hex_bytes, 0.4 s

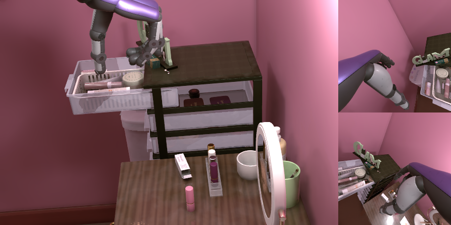R -140 531 1209, -4 99 9, 87 -1 50, 93, tips 38 -1 218, 37 164 219, 10 74 182, -18 66 186, -38 74 185. L -348 422 1641, 0 100 0, -70 0 -72, 168, tips 26 19 216, 37 -182 218, 7 -183 219, -22 -184 213, -49 -181 180. Camera 765, -4 50 87, 100 9 0

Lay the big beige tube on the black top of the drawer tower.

BE47819EE7A691EAB87548008008008008008008067BA7A08187B77B78067ED7F78007FF800800800800000800800800800800800800800800800800800800800800
